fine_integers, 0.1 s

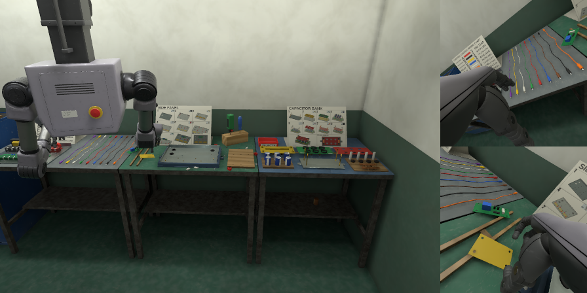R 633 -174 831, 4 16 -99, 99 8 6, 34, tips 15 13 111, 24 80 113, 5 43 74, -11 40 66, -27 38 59. L 460 309 1008, 0 0 -100, -100 0 0, 96, tips 15 12 123, 26 -105 124, 5 -106 125, -16 -106 122, -40 -102 103. Base. Camera -1129 -309 1599, 90 -17 -40, -19 -98 -1
63282,-17438,83114,-20605,-22539,-2304,3389,1505,1269,11134,2383,7980,11275,500,4336,7406,-1129,3995,6609,-2714,3809,5948,45990,30934,100760,-22222,22193,11,9600,1504,1200,12308,2592,-10545,12443,500,-10622,12529,-1612,-10634,12168,-3973,-10204,10318,0,0,0

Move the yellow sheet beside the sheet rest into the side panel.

63343,-16646,82413,-20574,-22725,-2310,3405,1514,1250,11142,2407,7984,11281,500,4314,7436,-1168,3991,6621,-2749,3802,5957,45970,30947,100758,-22223,22193,16,9600,1500,1199,12308,2592,-10544,12443,500,-10621,12529,-1612,-10634,12168,-3973,-10203,10318,4,-6,0
